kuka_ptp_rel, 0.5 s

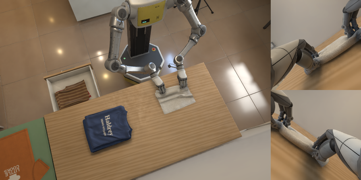R joints 48 36 -97 96 -33 -71 118, 634 -55 829, 59 9 -80, 79 9 60, 10, tips 17 38 133, 25 64 135, 7 65 135, -11 62 132. L joints 24 36 -63 96 -43 -50 96, 644 115 829, 59 -9 -80, -80 9 -60, 10, tips 17 -40 133, 25 -66 135, 7 -66 135, -12 -63 132. Torso joints 773. Base. Camera 1081 -469 2459, -31 11 -94, 33 94 0

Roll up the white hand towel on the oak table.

R: PTP_REL {A1 6.05, A2 3.53, A3 2.39, A4 9.26, A5 24.84, A6 3.24, A7 -9.41}
R: GRIP(9.7)
R: SET_thumb({thumb_x -0.1, thumb_y -3.0, thumb_z 1.0})
R: SET_index({index_x 0.3, index_y 0.9, index_z 0.1})
R: SET_ring({ring_x 0.0, ring_y -1.1, ring_z 0.0})
L: PTP_REL {A1 7.17, A2 3.50, A3 -1.44, A4 10.97, A5 31.37, A6 -10.66, A7 -14.73}
L: GRIP(15.4)
L: SET_thumb({thumb_x -0.3, thumb_y 4.9, thumb_z 1.4})
L: SET_index({index_x 0.2, index_y -3.4, index_z 0.9})
L: SET_middle({middle_x 0.2, middle_y -0.8, middle_z 1.5})
L: SET_ring({ring_x 0.0, ring_y -4.5, ring_z -0.6})
